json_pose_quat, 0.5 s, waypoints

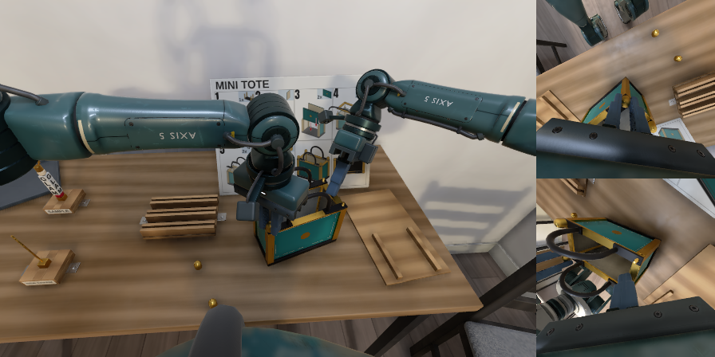R 461 -204 137, -36 38 -85, 59 -62 -52, 0. L 387 -59 142, 0 0 -100, 67 74 0, 15. Base. Head -9 43. Camera 110 -12 523, 72 -11 -69, -15 -99 0
{"right": {"position": [0.461, -0.204, 0.137], "rotation": [0.253, -0.893, -0.358, 0.099], "gripper": 0.000}, "left": {"position": [0.387, -0.059, 0.142], "rotation": [0.001, -0.357, -0.934, 0.000], "gripper": 0.015}, "base": [0.000, 0.000, 0.000], "head": [-0.154, 0.758]}

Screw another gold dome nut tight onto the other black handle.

{"right": {"position": [0.460, -0.205, 0.133], "rotation": [0.253, -0.893, -0.359, 0.100]}, "left": {"rotation": [0.001, -0.797, -0.604, -0.001], "gripper": 0.000}, "head": [-0.155, 0.758]}
